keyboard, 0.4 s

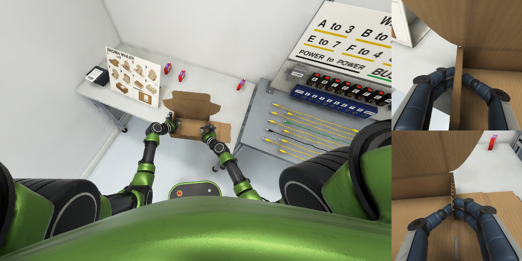R 87 859 430, 9 52 85, 99 1 -11, 0, tips 0 -12 143, 12 2 144, -12 2 147. L -148 867 488, 1 68 73, 99 10 -10, 8, tips 0 18 143, 12 -8 145, -12 -6 146. Base. Camera 1679, 0 91 42, 100 0 0

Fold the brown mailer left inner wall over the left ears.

L> f6 w1 i4 l4 x8 thumb 0 -1 -1 index 0 -3 2 middle 0 -3 1
